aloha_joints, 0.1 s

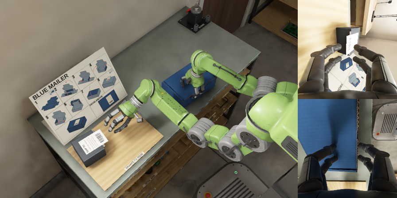R joints -31 3 60 47 45 -132 -101, 515 49 89, 11 0 -99, -99 1 -11, 53, tips 18 -34 146, 18 35 147, -18 36 147, -18 -35 146. L joints 9 14 28 59 -25 -106 -71, 561 495 114, 0 87 -50, 0 50 87, 30, tips 18 23 147, 18 -23 147, -18 -23 147, -18 23 147. Torso joints 744. Base. Camera -70 756 1338, 44 -33 -83, -60 -80 0
[0.164, 0.237, 0.495, 1.036, -0.442, -1.846, -1.240, 0.24, 0.018, 0.023, 0.147, 0.018, -0.023, 0.147, -0.018, -0.023, 0.147, -0.018, 0.023, 0.147, -0.546, 0.048, 1.050, 0.826, 0.780, -2.303, -1.764, 0.42, 0.018, -0.034, 0.146, 0.018, 0.035, 0.147, -0.018, 0.036, 0.147, -0.018, -0.035, 0.146, 0.744, 0.000, 0.000, 0.000]

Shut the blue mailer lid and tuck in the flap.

[0.164, 0.235, 0.495, 1.037, -0.442, -1.846, -1.240, 0.24, 0.018, 0.023, 0.147, 0.018, -0.022, 0.147, -0.018, -0.023, 0.147, -0.018, 0.023, 0.147, -0.545, 0.055, 1.042, 0.820, 0.778, -2.299, -1.765, 0.43, 0.018, -0.035, 0.146, 0.018, 0.035, 0.147, -0.018, 0.034, 0.147, -0.018, -0.034, 0.147, 0.744, 0.000, 0.000, 0.000]
